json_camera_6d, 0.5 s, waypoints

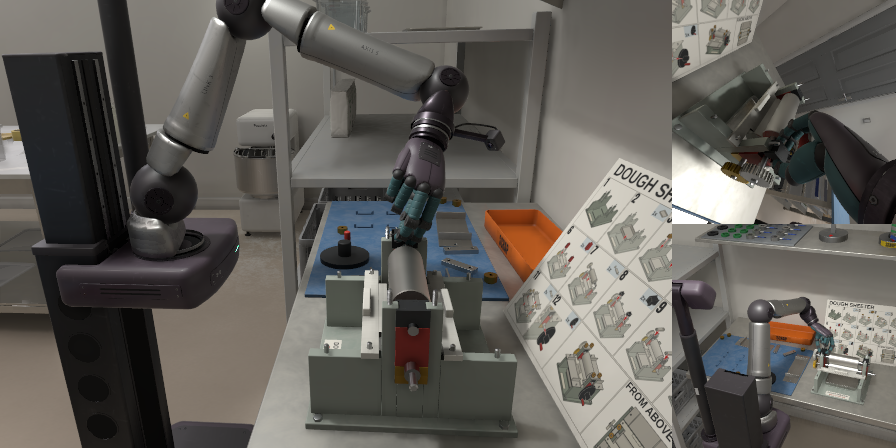R 102 12 747, -38 87 30, -3 32 -95, 20, tips 15 29 124, 24 65 125, 6 65 125, -10 43 56, -22 42 51. Base. Camera 439, -2 -94 -34
{"arm": {"position": [0.102, 0.012, 0.747], "rotation": [0.925, 0.369, 0.094, -0.029, 0.316, -0.948], "gripper": 0.020, "thumb": [0.015, 0.029, 0.124], "index": [0.024, 0.065, 0.125], "middle": [0.006, 0.065, 0.125], "ring": [-0.010, 0.043, 0.056], "little": [-0.022, 0.042, 0.051]}, "base": [0.000, 0.000, 0.000]}

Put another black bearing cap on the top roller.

{"arm": {"position": [0.103, 0.014, 0.748], "rotation": [0.927, 0.360, 0.102, -0.029, 0.340, -0.940], "gripper": 0.020, "thumb": [0.015, 0.028, 0.124], "index": [0.024, 0.066, 0.125], "middle": [0.006, 0.065, 0.125], "ring": [-0.010, 0.043, 0.055], "little": [-0.021, 0.041, 0.052]}, "base": [0.000, 0.000, 0.000]}
